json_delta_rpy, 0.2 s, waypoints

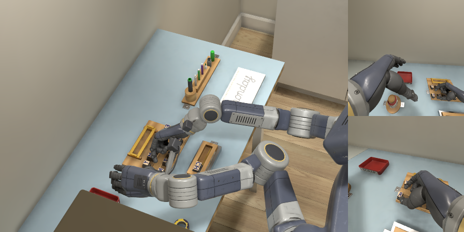R 630 -16 55, -7 56 -82, 99 13 0, 15, tips 15 26 124, 15 68 125, 7 44 74, -10 41 66, -21 39 59. L 559 174 291, 39 -51 -77, -87 -47 -13, 96, tips 15 12 123, 21 -106 124, 4 -106 125, -13 -107 122, -28 -104 102. Camera -46 810 1545, 38 -52 -77, -84 -53 -6

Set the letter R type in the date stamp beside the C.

{"right": {"position": {"x": 0.2, "y": 0.0, "z": -1.7}, "rotation": {"roll": 0.0, "pitch": -0.1, "yaw": -0.2}, "thumb": {"thumb_x": -0.2, "thumb_y": -0.2, "thumb_z": 0.0}, "index": {"index_x": -0.2, "index_y": -0.2, "index_z": 0.0}, "middle": {"middle_x": 0.0, "middle_y": -0.7, "middle_z": 0.1}, "ring": {"ring_x": 0.1, "ring_y": -0.2, "ring_z": -0.4}, "little": {"little_x": 0.3, "little_y": 0.0, "little_z": 0.1}}, "left": {"position": {"x": 0.0, "y": -0.1, "z": -0.2}, "rotation": {"roll": 0.0, "pitch": -0.1, "yaw": 0.0}}}
